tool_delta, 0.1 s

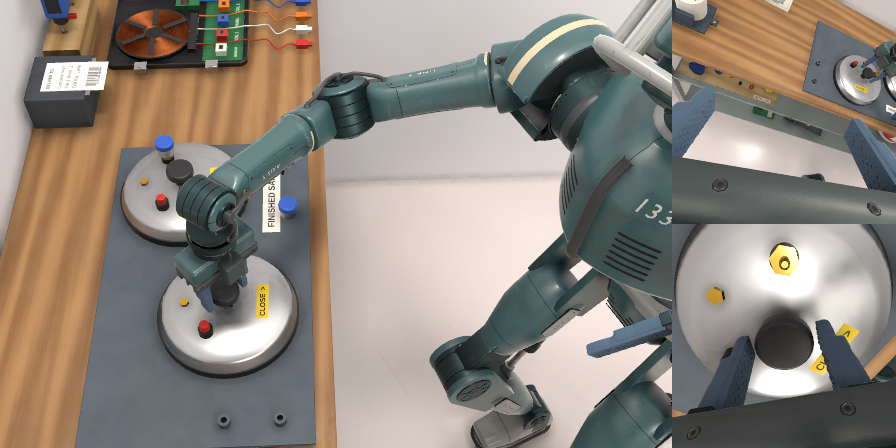R -167 1044 671, 1 100 0, 72 0 69, 53. L 254 689 314, -74 67 3, -12 -17 98, 110. Base. Camera 1123, 0 80 61, 100 0 0

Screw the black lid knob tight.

R500501500500500443500 L500500500 B500500500
